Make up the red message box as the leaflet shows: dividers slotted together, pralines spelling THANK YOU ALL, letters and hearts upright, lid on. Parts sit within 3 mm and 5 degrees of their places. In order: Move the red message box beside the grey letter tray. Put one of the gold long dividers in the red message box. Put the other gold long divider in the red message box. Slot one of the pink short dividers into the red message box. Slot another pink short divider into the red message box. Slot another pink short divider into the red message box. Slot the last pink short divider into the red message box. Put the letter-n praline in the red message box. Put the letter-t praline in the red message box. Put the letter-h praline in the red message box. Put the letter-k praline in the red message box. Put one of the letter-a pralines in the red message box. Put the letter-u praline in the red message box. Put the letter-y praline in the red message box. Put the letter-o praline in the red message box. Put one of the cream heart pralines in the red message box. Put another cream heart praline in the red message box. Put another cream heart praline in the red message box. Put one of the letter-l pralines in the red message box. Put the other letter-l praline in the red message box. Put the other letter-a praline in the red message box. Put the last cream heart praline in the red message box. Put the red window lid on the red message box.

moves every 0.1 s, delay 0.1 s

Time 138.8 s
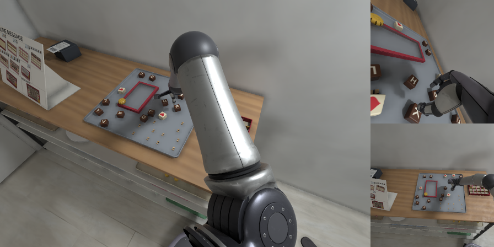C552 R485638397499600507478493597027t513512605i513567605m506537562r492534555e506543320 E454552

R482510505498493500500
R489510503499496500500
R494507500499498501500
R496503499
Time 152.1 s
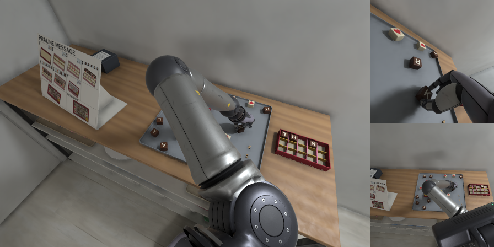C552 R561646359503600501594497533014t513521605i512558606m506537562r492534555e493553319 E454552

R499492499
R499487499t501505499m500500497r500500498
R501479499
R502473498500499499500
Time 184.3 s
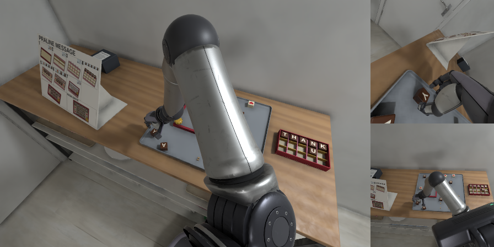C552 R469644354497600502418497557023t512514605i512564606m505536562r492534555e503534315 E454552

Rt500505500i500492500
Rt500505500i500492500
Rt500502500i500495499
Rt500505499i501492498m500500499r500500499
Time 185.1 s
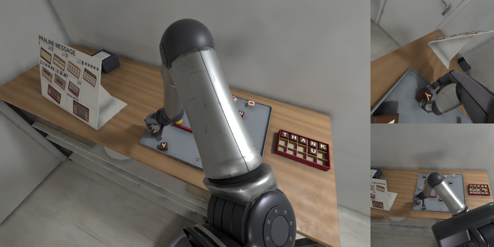C552 R469646354497600502418496557015t513518604i512555606m505536561r492534553e502535315 E454552

R501479499
R503473499
R502478499
R501488499t500506499m500501499r500501499
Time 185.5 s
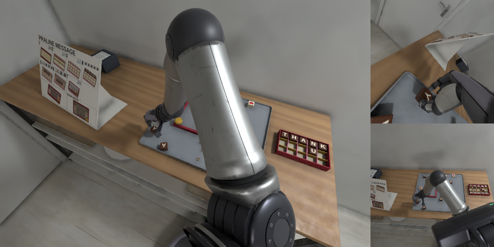C552 R469639354497600502418496557015t513518605i512555606m505536558r492534551e506530313 E454552

hold
hold
hold
R509494497500499500500
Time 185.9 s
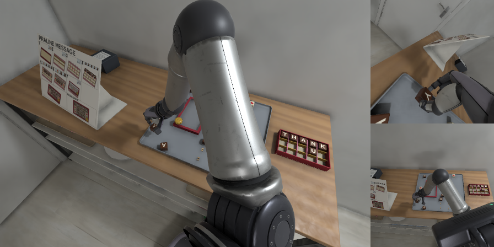C552 R470637354497600502418496557015t513518605i512555606m506537557r492535550e508528312 E454552

R521491496
R538492494500498500500
R551495493500498500500
R560498493500498500500e540494498
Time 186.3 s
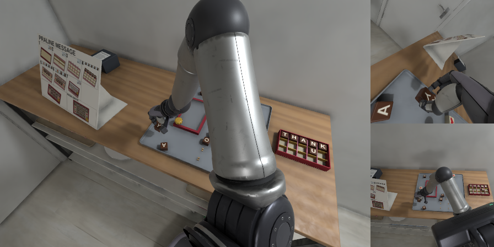C552 R476635353497600502417496556015t513518605i512555606m506537557r492535550e515526312 E454552

R563499492500498500500
R565500491500498500500
R565500490500498499500
R566500490500497499500e516499498
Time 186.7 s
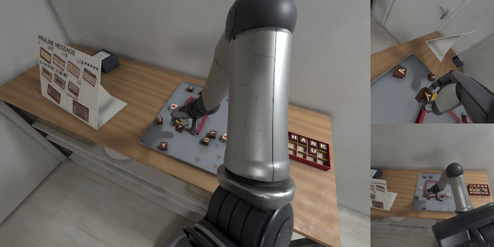C552 R499634351496600502416496553015t512518605i512555606m506537557r492535550e529523311 E454552

R566500492e506502501
R566499492499498499500
R565499492499498499500
R566499492500497500500
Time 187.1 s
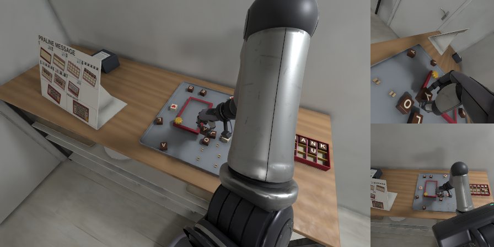C552 R523634348497600502414496551015t512518605i512555606m506537557r492535550e534524311 E454552

R566500492500497500500
R566500492
R565500491500498499500e526517505
R565500491500498499500e527520506
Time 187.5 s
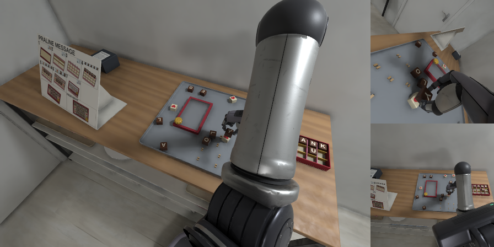C552 R547634345496600502412496548015t512518605i512555606m506537557r492535550e540528313 E454552

R565500492500497499500e523526510
R566499492e523530510
R566499492500498500500
R565499492500498500500
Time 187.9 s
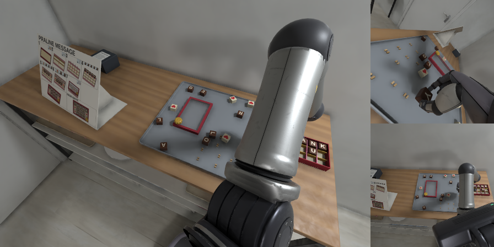C552 R571634343497600502411496545015t512518605i512555606m506537557r492535550e549536315 E454552

R565500492500498500500
R560500493500498499500
R552500493500498499500
R540503495
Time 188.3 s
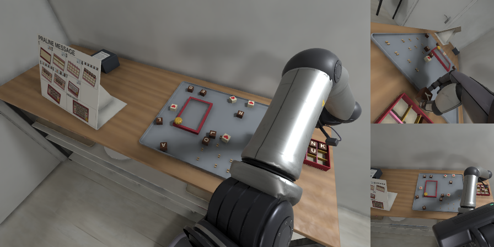C552 R595634340496600501410496543015t512518605i512555606m506537557r492535550e561549315 E454552

R530507496
R519510497500499499500
R512510498
R506507499
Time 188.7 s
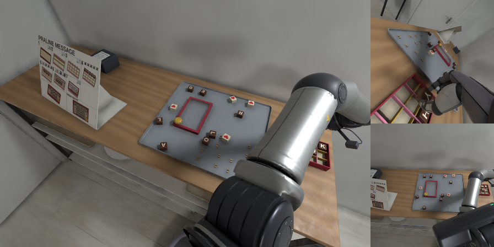C552 R608636338496600501409496541015t512518605i512555606m506537557r492535550e569559313 E454552

R503504499
R501501499501500500500
hold
R499499500
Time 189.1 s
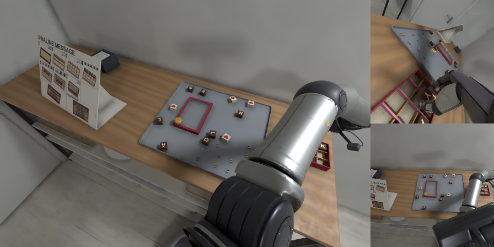C552 R610639338497600501409497541015t512518605i512555606m506537557r492535550e571562312 E454552

hold
hold
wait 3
R498503500
R497508501
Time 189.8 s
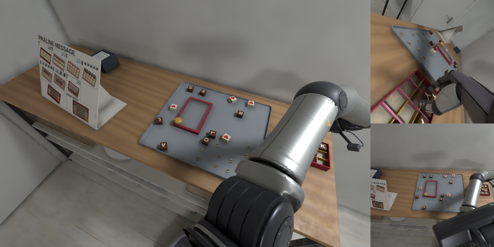C552 R610639338497600502409496541015t512518605i512555606m506537557r492535550e571563311 E454552

R497515501
R498518500
R499515499
R499510499
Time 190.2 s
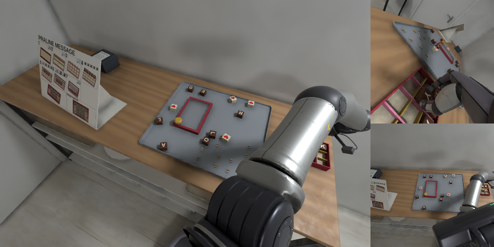C552 R609644338497600502409496541015t512518605i512555606m506537557r492535550e572565311 E454552

hold
hold
R499500500
hold
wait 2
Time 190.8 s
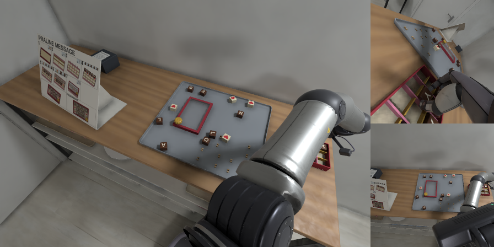C552 R610646338497600502409496541015t512518605i512555606m506537557r492535550e573567310 E454552

hold
R499499500t500505499i501496499
R499498500t500502500i500499500
Rt500499500i500501500
Rt500498500i500502500
R498494499t500496500i500503500
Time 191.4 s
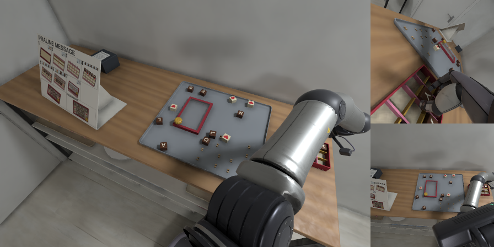C552 R610646338497600502409496541016t512518605i512556606m506537557r492535550e573567310 E454552

R498488499t500495500i500504500
R497479500t500492500i500511500m500500502r500499502
R496474500t500496500i500509499m500499503r500499504
R489479501500501500500t500499500m500499504
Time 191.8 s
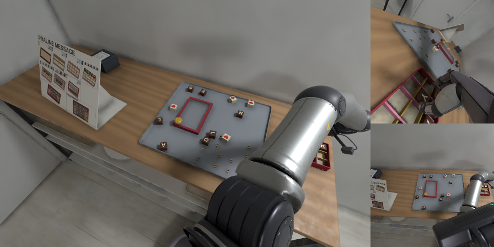C552 R609642338497600502409496541024t512512605i513561606m506537557r492535551e571564311 E454552

R479489501m500500503r500500503
R464497502500501500500m500500502
R452499502500501500500
R442499503499501500500m500500501
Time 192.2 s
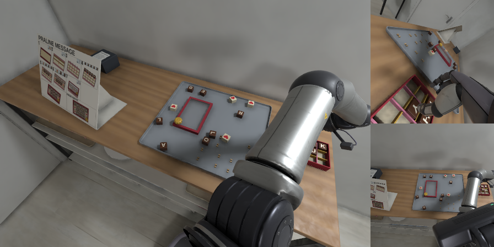C552 R603637339497600502409496542028t512511605i513567605m505537561r492534555e566556314 E454552

R438499503499502500500
R437499503
R437499503500502500500
R438499503e471473499
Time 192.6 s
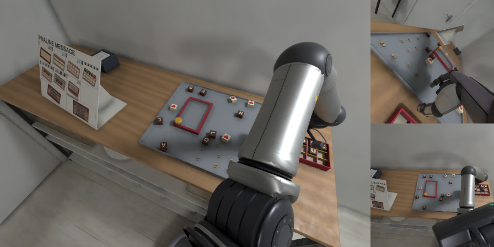C552 R582638340497600502410497544028t512511605i513567605m505537562r492534555e554544317 E454552

R438499503500502500500e473475496
R437498503e474477495
R437498503500502501500
R437499503
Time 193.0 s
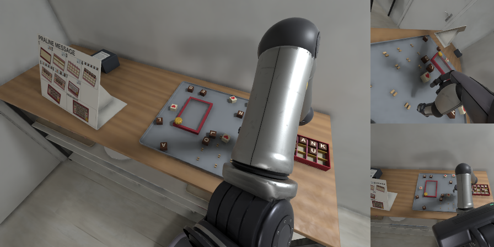C552 R559638342498600502411497546028t512511605i513567605m505537562r492534555e543534316 E454552

R439499503500502501500
R444499502
R450500502500501500500
R460504501500501500500
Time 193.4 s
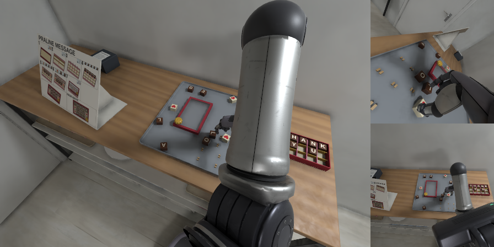C552 R537637343497600502412496548028t512511605i513567605m505537562r492534555e534528314 E454552

R470509501e497502502
R480511500e503506504
R487510501
R493507500
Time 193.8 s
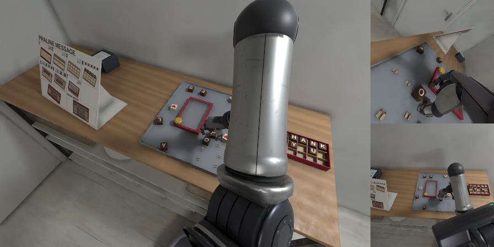C552 R525640343497600502413497549028t512511605i513567605m505537562r492534555e531528315 E454552

R496504500
hold
hold
R499499499
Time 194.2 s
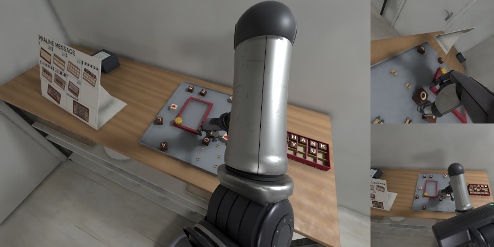C552 R523642344497600502413496549028t512511605i513567605m505537562r492534555e532530316 E454552

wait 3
R500505498500501500500t500505500i500495500
R499510498
R499510498t500505500i500495500
R499507499t500505500i500495500
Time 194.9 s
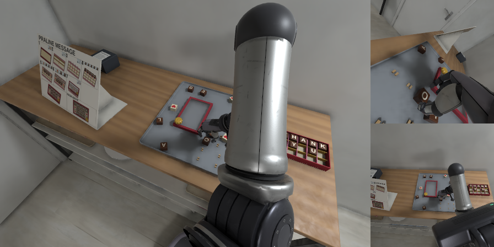C552 R523644343497600502413496549023t512514605i513564605m505537562r492534555e532531316 E454552

Rt500505500i500495500
Rt500505500i500495500
Rt500505500i500495500
R500499499t500503500i500498500
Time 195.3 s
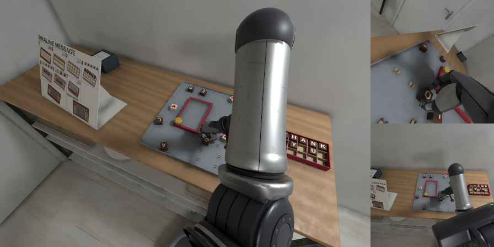C552 R523646343497600502413496550016t512519605i513559605m506537562r492534555e533532317 E454552

R500498499t501505499i501496499m500500499
R500496499i501495499m500500497r500500498
R499492499t501507499i501493499
R499487499t500506499m500500497r500500498
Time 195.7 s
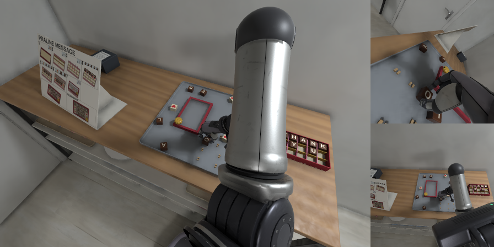C552 R523645343497600502413496549014t513521605i513558605m506537560r492534554e533532317 E454552

R500479499i500494499m500500497r500500498
R502473499500501500500r500500498
R502478499
hold
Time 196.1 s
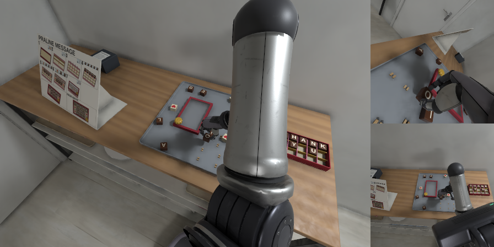C552 R524638343497600502414496550014t513521605i512557606m506537557r492534552e530527314 E454552

Rr500501499
hold
hold
R509494498500504500500
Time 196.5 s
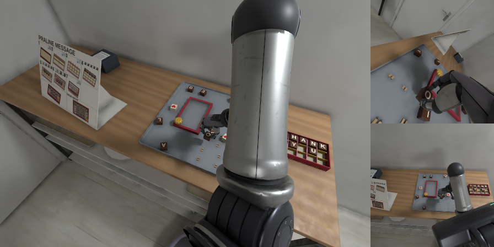C552 R524636343497600502414496550014t513521605i512557606m506537557r492535551e529525312 E454552

R521489497501509501500
R538490495502517502500
R551495493502523503500e518502499
R561499492502527503500e518508504
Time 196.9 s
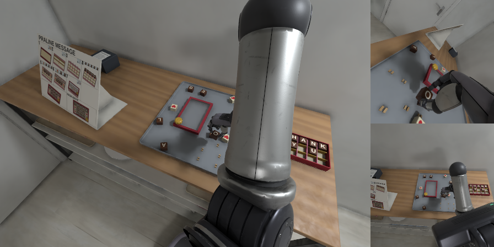C552 R533634342496600504422494562014t513521605i512557606m506537557r492535551e532523311 E454552

R565500492503529502500
R567499492503530502500
R567499492503531501500e521515507
R567499492503531501500e518518509
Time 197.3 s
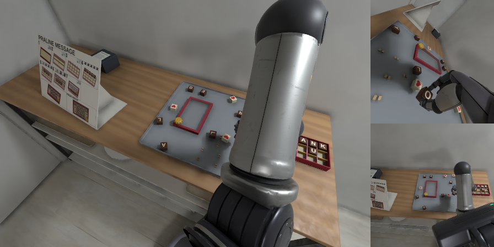C552 R557633340494599509449489586014t513521605i512557606m506537557r492535551e539526312 E454552

R567500492504531500500e519519508
R567500492504530500500e524517503
R567499492504530500500
R567499492504530500500
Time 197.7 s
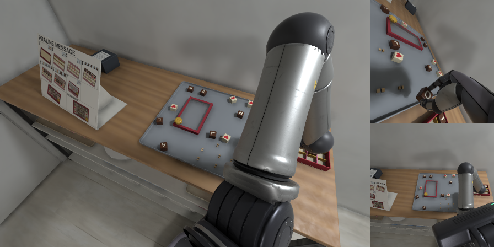C552 R582634337497599515485485598014t513521605i512557606m506537557r492535551e546533314 E454552

R565499492504530499500
R560500493504528499500e516518503
R553500494503525499500e511520505
R542503495503520499500
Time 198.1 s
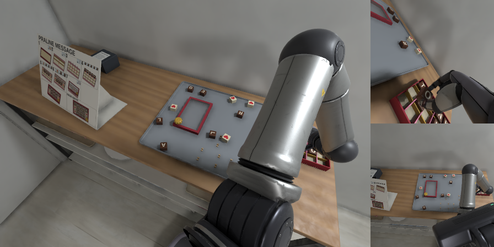C552 R605634335504598519521480596014t513521605i512557606m506537557r492535551e554539314 E454552

R531507497502515499500
R520510498501510499500
R512510498501507499500
R506507499
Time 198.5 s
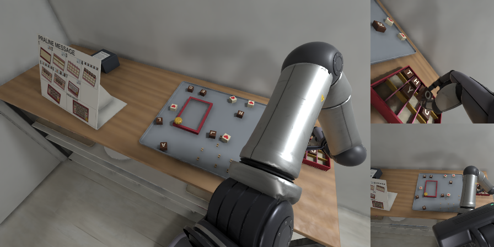C552 R617637333508598520538478590014t513521605i512557606m506537557r492535551e559545315 E454552

R503503500500502499500
R501501500
hold
Rt499506498
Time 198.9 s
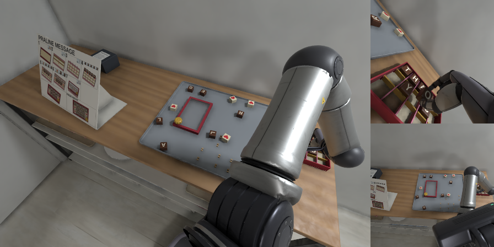C552 R618638333509597520540478589014t513521605i512557606m506537557r492535551e559546315 E454552

hold
hold
hold
hold
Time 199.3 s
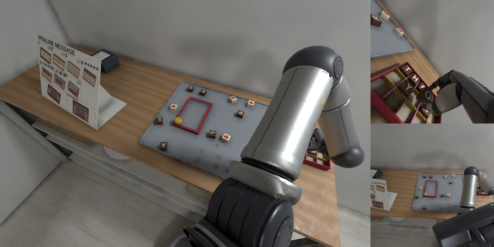C552 R618638333509598520540478589014t511521604i512557606m506537557r492535551e559546315 E454552

R497503500502501499500
R496509500503501498500
R496515500
R497518500
R498515500
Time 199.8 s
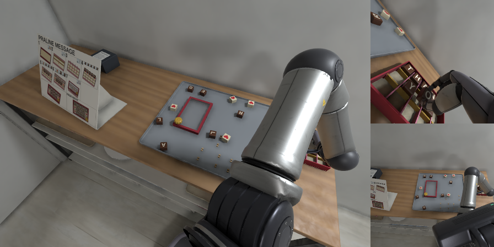C552 R617642334511597523540475588014t511521604i512557606m506537557r492535551e561549315 E454552

R499510500
hold
R499501500
Rt501506499
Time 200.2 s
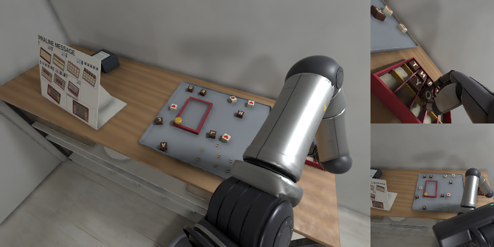C552 R617645334511597523540475588013t511521604i512557606m506537557r492535551e563551315 E454552

hold
hold
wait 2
R499500500
hold
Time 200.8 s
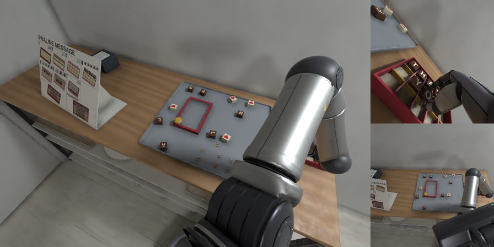C552 R617646334511597523540475588013t512521604i512557606m506537557r492535551e563551315 E454552

hold
R499499500t501505500
Rt500502500i500498500
Rt500499500i500501500
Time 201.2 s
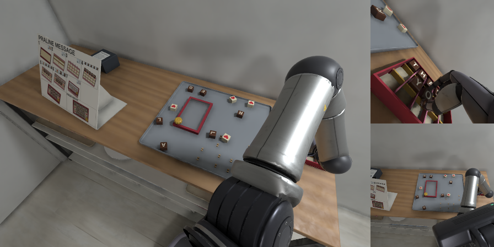C552 R617646334511597523540475588014t512521605i512557606m506537557r492535551e563551315 E454552

R499498500t500498500i500502500
R499494500t500497500i500503500
R499488500t500496500i500504500
R498480501t500493500i500508500m500500502r500499502
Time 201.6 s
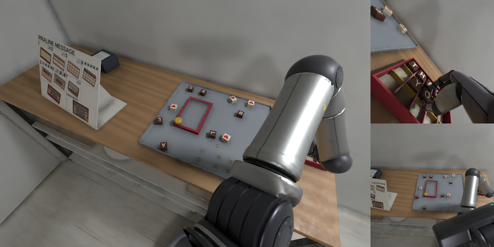C552 R617645334511597523540475588017t511518605i512560606m506537557r492535551e562550315 E454552

R496476502500499500500t501494500m500500504r500499503
R492481508499497499500i500504500m500500504r500499504
R486490516498494499500m500500503
R477497528497491498500
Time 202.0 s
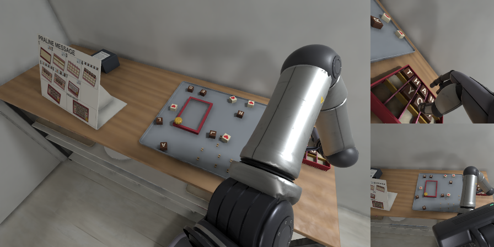C552 R616638336511597522538475589027t512512605i512567606m506537561r492534554e558546316 E454552

R469499539496488498500
R462498546495485497500m500500501e484487502
R459498549495484496500r500500501
R458498550495483496500
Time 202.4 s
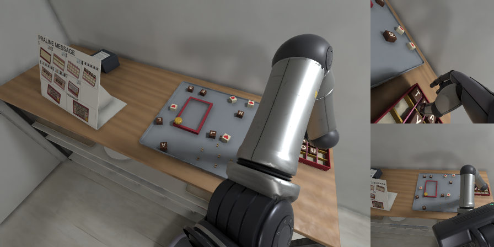C552 R605638350510598519523479595027t512512605i512567606m506536562r492534555e553542317 E454552

R458499551495484496500
R458499551495484495500
R458499551495483495500
R458499550495483495500
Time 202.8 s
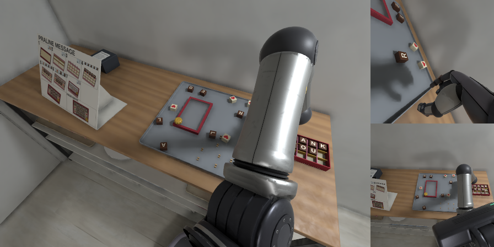C552 R590638368513598515502485599027t512512605i512567606m506536562r492534556e547539318 E454552

R458498550496483495500
R458498550497484495500
R459498549497484495500
R462499545498485495500
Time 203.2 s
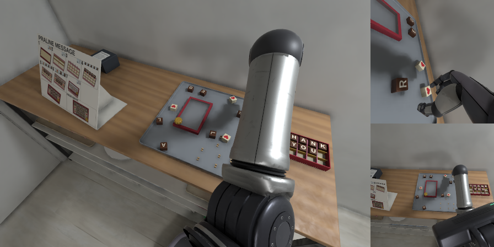C552 R575638387516598512480491598027t512512605i512567606m506536562r492534556e543541320 E454552

R466499540498487495500
R473504531499490496500
R479509523499492497500
R486511515500495498500
